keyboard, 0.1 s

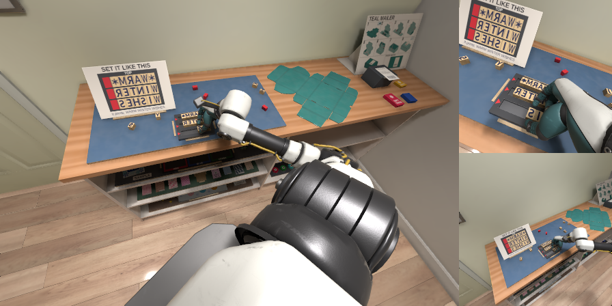R -73 522 469, -38 92 -11, -29 0 96, 17, tips 16 25 124, 16 69 126, 7 45 63, -10 42 56, -22 42 51. Base. Head -47 52. Camera 567, 6 83 56, 100 -7 0

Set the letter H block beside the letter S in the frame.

> d8 r7 w17 i1 q3 l3 middle 0 1 1 ring 0 -1 1 little 0 0 -1
